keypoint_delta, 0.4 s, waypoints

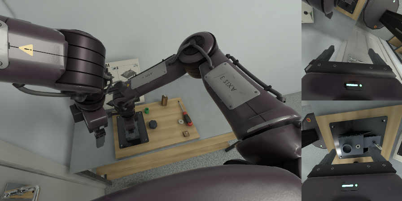R -106 649 318, 0 100 0, -22 0 97, 104. L -182 377 181, -26 96 -10, 56 6 -83, 110. Base. Head -17 52. Camera 750, 0 79 61, 100 0 0

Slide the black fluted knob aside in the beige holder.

R537454511454501536544500467 L500500500501500499501499499 B500500500
